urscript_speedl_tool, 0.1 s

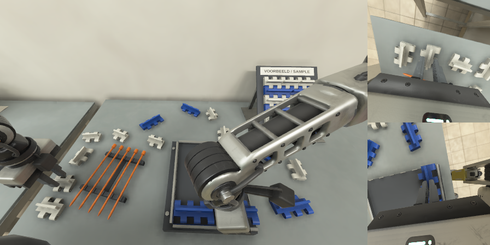R 124 373 89, 42 91 -1, -3 0 -100, 5. L -375 410 177, 0 100 0, 4 0 100, 21. Base. Head 10 45. Camera 451, 0 71 71, 100 0 0

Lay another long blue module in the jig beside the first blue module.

speedl(in_tool([-0.008, 0.002, 0.024, 0.00, 0.00, 0.00]), a=5) # right
rq_move(255) # right
speedl(in_tool([0.000, -0.002, 0.018, 0.00, 0.00, 0.00]), a=5) # left
rq_move(207) # left
set_base([0.000, 0.000, 0.00])
set_head([0.00, 0.00])
